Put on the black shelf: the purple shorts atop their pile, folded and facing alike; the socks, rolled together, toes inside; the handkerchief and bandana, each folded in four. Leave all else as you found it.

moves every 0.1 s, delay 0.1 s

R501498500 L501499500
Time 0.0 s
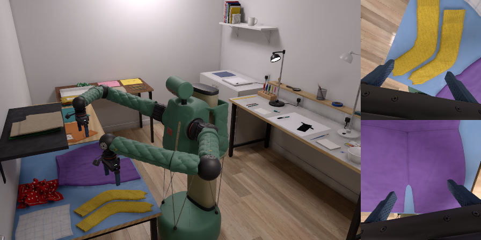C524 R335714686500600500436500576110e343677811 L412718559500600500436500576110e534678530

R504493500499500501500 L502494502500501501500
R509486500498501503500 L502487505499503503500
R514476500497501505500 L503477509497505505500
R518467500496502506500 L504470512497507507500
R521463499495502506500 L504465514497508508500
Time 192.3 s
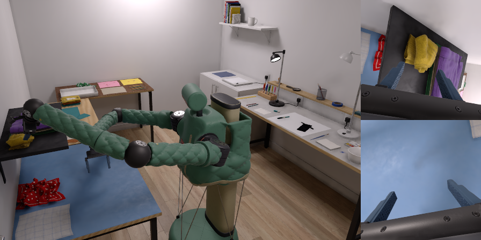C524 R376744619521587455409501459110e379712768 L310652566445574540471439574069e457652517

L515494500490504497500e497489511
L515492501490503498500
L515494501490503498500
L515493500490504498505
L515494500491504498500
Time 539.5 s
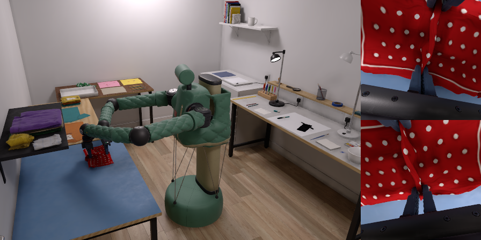C524 R364765708500600499455501589009e353715833 L337765694500600500545500411003e442686627

R503479500 L501478500
R502475500500500501500 L502475501
R502475500 L502475501e497493504
R502476500 L501476500e496493505
R501476500 L501476500e496493505
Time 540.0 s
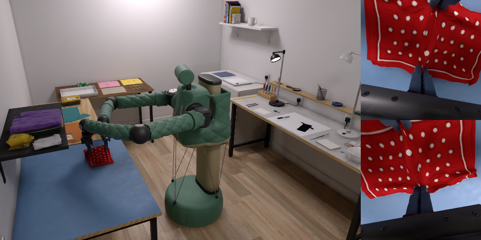C524 R364755708500600500455500589003e353710833 L337755694500600500545500411003e443681626

R500476500 L501476500e497495504
R501476500 L501476500e496494505
R502477500 L501477500
R501476500 L500475500
R501477500 L501476500
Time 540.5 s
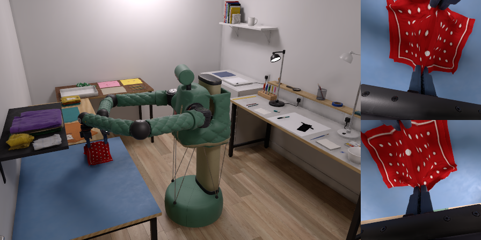C524 R364742708500600500455500589003e352704832 L337742694500600500545500411003e444675626

R501477500500499500500e500490495 L501476500500499500500e496500504
R500476501500497500500e500489497 L502476499500497500500e497492505
R500476503500495500500 L502477499500494500500
R500477505500493500500 L502476498500493500500
R499478505500493500500e500484501 L503479497500493500500
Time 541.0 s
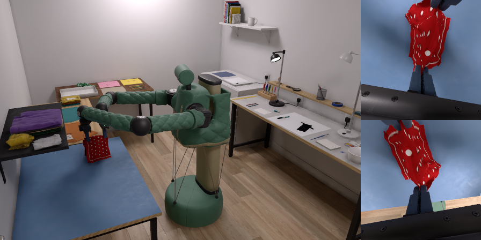C524 R364730708500600500452500587003e352697831 L338730694500600500549500413003e446669627

R498481504500493500500e501478502 L503481497500493500500
R499484504500492500500e501482502 L503484498500493500500
R499487505501492500500e501491500 L503488498500492500500
R497485505500492500500 L502485498500492500500
R498489505500492500500 L503489499500492500500
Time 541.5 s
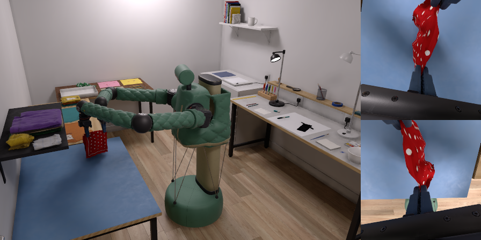C524 R363721710500600501440499580003e353687834 L338721692500600500561500420003e447664627

R497491505500493500500 L503491500500492500500
R498494504500494500500 L503493500500494500500
R499497503500496500500 L502496499500496500500
R500498502500498500500
R501498501500499500500
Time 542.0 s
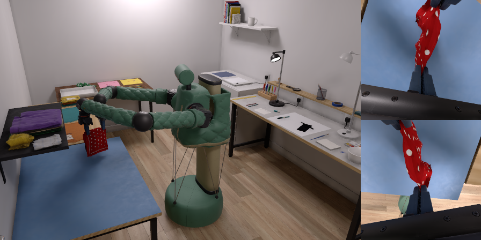C524 R361718713500600500431500572003e353686836 L339718692500600500570500428003e448663626

hold
hold
hold
hold
R501499500
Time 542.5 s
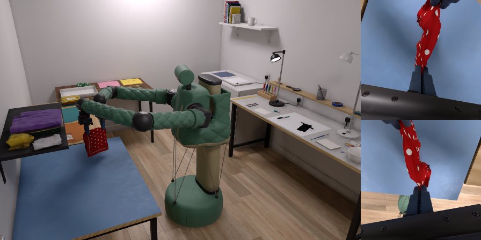C524 R361718713500600500430500571003e353686836 L339718691500600500570500429003e448663626

hold
hold
hold
hold
hold
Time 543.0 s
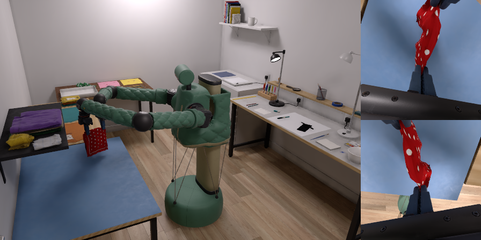C524 R361718713500600500430500571003e353686836 L339718691500600500570500429003e448663626

hold
hold
hold
hold
hold
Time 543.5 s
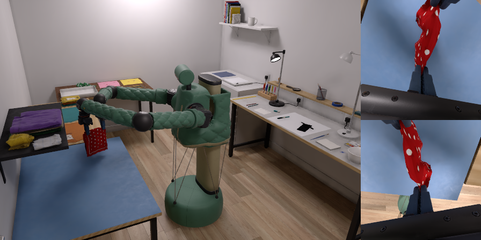C524 R361718713500600500430500571003e353686836 L339718692500600500570500429003e448663626

hold
hold
hold
hold
hold
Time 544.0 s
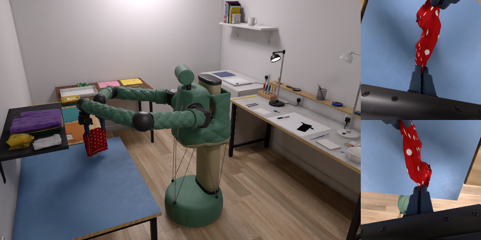C524 R361718713500600500430500571003e353686836 L339718691500600500570500429003e448663626

hold
R500497502500497500500 L502497501500497500500
R500495504500495501500 L504495501500494501500
R499492506500492501500 L505492502500492501500e499497502
R498489507500489501500 L506489503500490501500
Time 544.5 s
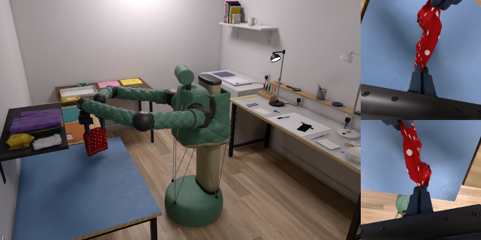C524 R361717714499600500426499568003e353686837 L340717692499600500574501433003e449662626

R497488508500488502500 L506487504499489502500
R497488508500489502500e502487506 L506488503499488502500
R497486508500489501500e503479508 L507487503500488501500
R497485509500488501500e502486507 L507485503500489501500
R497485509500488502500e501495505 L507484504500489501500
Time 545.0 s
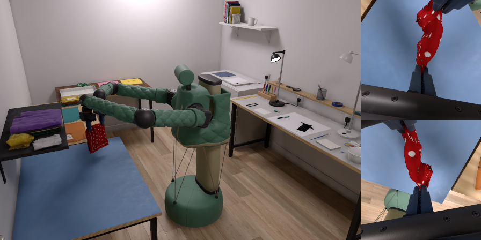C524 R358711718497600500414497551003e354679841 L343711693497600499587502450003e451657626

R497485509500489502500e501498505 L508485504500488501500
R497484509500489501500 L508484504500489501500
R496482509500488501500 L508482504500489502500
R497481510500488501500 L508482505500488502500
R498481510500489502500 L508482505500488501500e500491504
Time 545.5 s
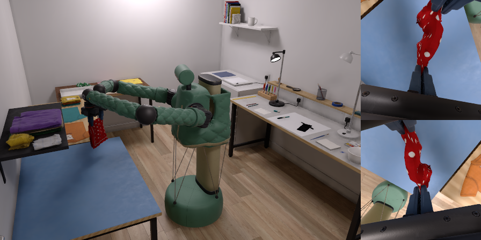C524 R356703723494600499405495530003e355675846 L347703696494600498595505470003e454652626

R497481510500489502500e503487507 L509480505500489501500e501490504
R496481510500489501500e505479509 L509480505500489501500e501491504
R496480510500488501500e505483508 L509480505500488501500
R497480510500488502500 L509480505500489502500
R496478511500489502500 L509479507500489502500
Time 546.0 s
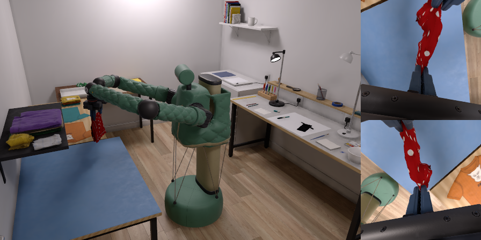C524 R354693729492600497401493509003e357667852 L351693699493600497599507491003e457644627

R496477512501489502500 L510478509500489502500
R496476513501489503500e505486507 L511476513501488502500
R496475513501489503500e508478510 L511474515501488503500
R497472514501489503500e507482510 L511472517500489503500
R497472514501489502500e504492507 L510472518500489502500
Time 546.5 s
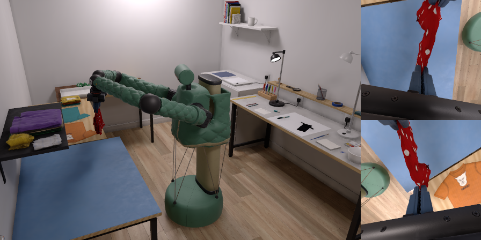C524 R351681735489599496401488488003e360659859 L355681705489599496599512513003e460636629

R495472513501489502500e503495505 L509472518501489502500
R495472512500489502500e506487506 L507473517501490502500e498485513
R496470511500489503500e509479508 L506470515501489502500e498484515
R498468511501489503500e508483505 L505468514500489503500e498485515
R498468509501490503500e505490501 L503468511500490503500e497487515
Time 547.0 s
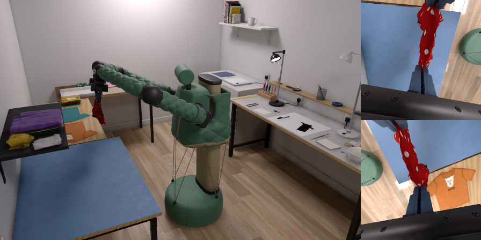C524 R347666743485599494407484468003e365651865 L359666715486599494593515533003e462626635

R497469507500492503500e507485501 L500469508500493502500e496488515
R497467507e511477503 L498468506500496502500e495490514
R498466507499499502500e509480500 L498466506499498503500e495491514
R498465505499500503500e505487497 L499466506499500503500e495491514
R498466505499500503500e508482497 L498466506e495491515
